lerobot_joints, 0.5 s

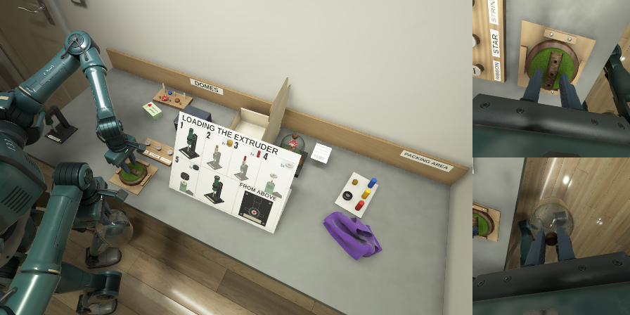R joints 109 40 -87 119 -69 96 -99, 351 -120 196, -1 0 -100, 0 -100 0, 20. L joints 117 39 -123 125 -81 66 -136, 357 148 61, 0 0 -100, -56 -83 0, 29. Torso joints 308. Base. Camera 658 -515 939, 9 59 -80, 99 -14 0
{"right_j1.pos": 109.2, "right_j2.pos": 39.7, "right_j3.pos": -87.1, "right_j4.pos": 119.0, "right_j5.pos": -68.9, "right_j6.pos": 95.8, "right_j7.pos": -99.1, "right_grip.pos": 18, "left_j1.pos": 117.2, "left_j2.pos": 39.1, "left_j3.pos": -123.4, "left_j4.pos": 124.9, "left_j5.pos": -80.8, "left_j6.pos": 66.1, "left_j7.pos": -136.5, "left_grip.pos": 27, "t1.pos": 308.3, "forward.pos": 0.0, "left.pos": 0.0, "turn_left.pos": 0.0}

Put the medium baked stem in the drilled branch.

{"right_j1.pos": 106.0, "right_j2.pos": 26.6, "right_j3.pos": -89.4, "right_j4.pos": 94.1, "right_j5.pos": -74.4, "right_j6.pos": 96.6, "right_j7.pos": -111.4, "right_grip.pos": 0, "left_j1.pos": 122.8, "left_j2.pos": 51.9, "left_j3.pos": -124.0, "left_j4.pos": 120.2, "left_j5.pos": -77.9, "left_j6.pos": 72.8, "left_j7.pos": -136.3, "left_grip.pos": 27, "t1.pos": 307.0, "forward.pos": 0.0, "left.pos": 0.2, "turn_left.pos": 0.0}
